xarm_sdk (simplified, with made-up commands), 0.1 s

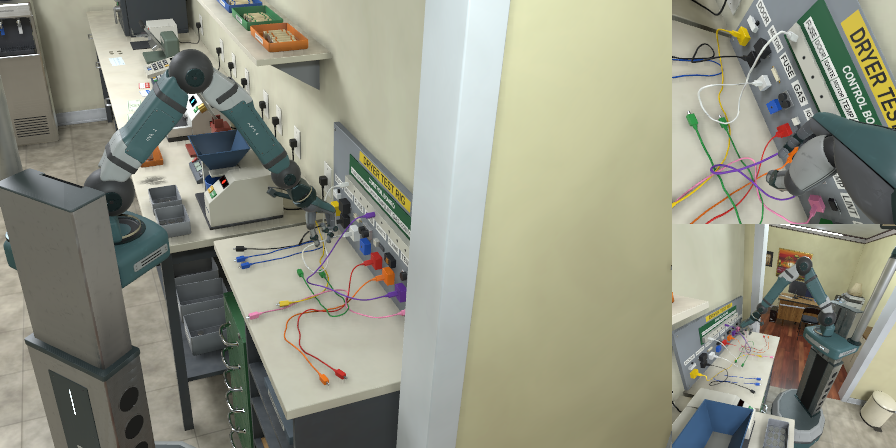R 466 -334 1013, -17 -18 -97, 93 -35 -10, 12, tips 16 28 124, 15 66 125, 7 43 74. Base. Camera -946 -1194 2007, 75 44 -50, 50 -86 0
arm.set_servo_cartesian([466.0, -334.4, 1012.7, -174.3, 12.9, 70.7])
arm.set_gripper_position(106)
arm.move_thumb(15.5, 27.8, 124.1)
arm.move_index(15.2, 66.3, 125.4)
arm.move_middle(6.6, 43.2, 73.7)
base.move(0.0, 0.0, 0.0)

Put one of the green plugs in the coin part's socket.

arm.set_servo_cartesian([482.2, -296.4, 999.2, -178.0, 4.7, 60.6])
arm.set_gripper_position(105)
arm.move_thumb(15.4, 27.8, 124.0)
arm.move_index(15.1, 66.5, 124.8)
arm.move_middle(6.5, 43.2, 73.0)
base.move(-0.1, 0.0, 0.0)
